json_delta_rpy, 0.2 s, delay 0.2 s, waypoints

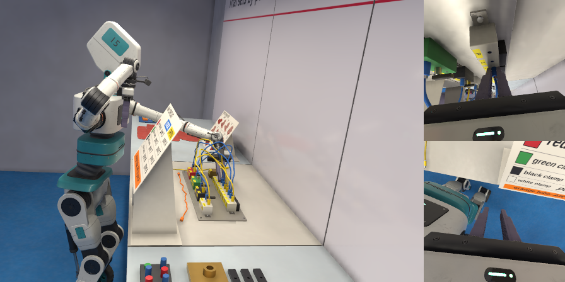R 212 -223 357, -5 -1 -100, 29 -96 0, 32. L 675 9 68, 20 -74 -64, 97 25 0, 13. Base. Camera 659 -1840 752, -3 97 -25, 99 6 11

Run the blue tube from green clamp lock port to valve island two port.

{"right": {"position": {"x": -0.7, "y": 0.7, "z": -0.2}}, "left": {"position": {"x": 0.1, "y": 2.0, "z": 2.1}, "rotation": {"roll": 0.0, "pitch": 0.3, "yaw": 0.1}, "grip": 0.16}, "base": {"forward": -0.3, "left": 0.1, "turn_left": 0.0}}
